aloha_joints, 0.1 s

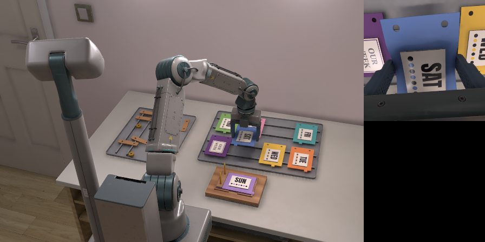R joints -11 45 -42 96 36 54 134, 580 -158 89, 0 1 -100, 3 -100 -1, 87. Torso joints 499. Base. Camera -898 -452 1285, 75 28 -59, 31 -95 -6
[-0.199, 0.789, -0.726, 1.668, 0.634, 0.935, 2.343, 0.79, 0.499, 0.000, 0.000, 0.000]

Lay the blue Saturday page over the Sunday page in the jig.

[-0.199, 0.689, -0.717, 1.747, 0.553, 0.934, 2.163, 0.79, 0.499, 0.000, 0.000, 0.000]
